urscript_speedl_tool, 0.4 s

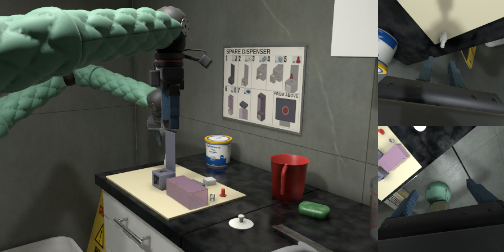R -45 155 857, 0 100 0, 21 0 -98, 110. L -94 357 1458, 7 87 50, -99 0 14, 33. Base. Camera 465, 0 20 98, 100 0 0

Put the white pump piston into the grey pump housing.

speedl(in_tool([0.000, 0.000, 0.000, 0.00, 0.00, 0.00]), a=5) # right
rq_move(0) # right
speedl(in_tool([0.022, -0.003, 0.035, 0.00, 0.00, 0.00]), a=5) # left
rq_move(178) # left
set_base([0.000, 0.000, 0.000])
